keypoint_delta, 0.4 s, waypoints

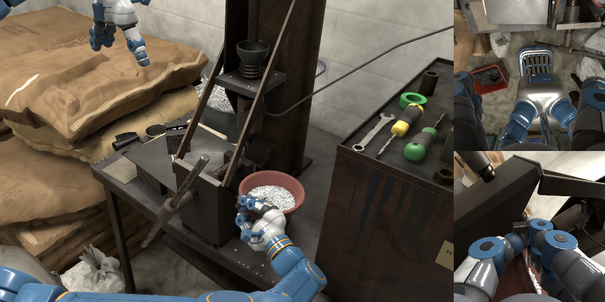R 51 652 692, -50 -19 85, 56 -82 15, 0, tips 0 -11 115, 16 6 119, -15 8 120. L -223 320 818, 0 100 0, 75 0 -66, 115, tips 0 72 116, 15 -71 117, -15 -71 117. Camera 821, 0 58 81, 100 0 0

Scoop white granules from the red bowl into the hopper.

R500508500498494498493491494t500514489i499490494m500485491 L500500500
